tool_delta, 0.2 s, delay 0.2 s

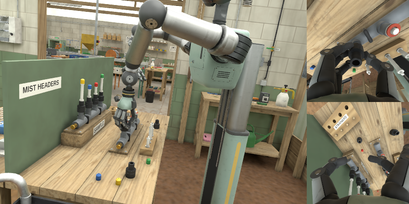R -131 200 1489, 0 100 0, 86 0 -51, 47, tips 0 -33 129, 23 103 129, 0 31 130, -23 103 129. L -91 370 1036, 1 100 -1, 72 0 69, 29, tips 0 20 143, 23 -19 145, 0 -27 147, -23 -2 140. Base. Camera 483, 3 22 97, 99 -12 0

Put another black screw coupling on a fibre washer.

R500500500500500500499t500500500i500500500m500500500r500500500 L501500501500501534486t500471485i500518493m500530489r500498500 B500500500
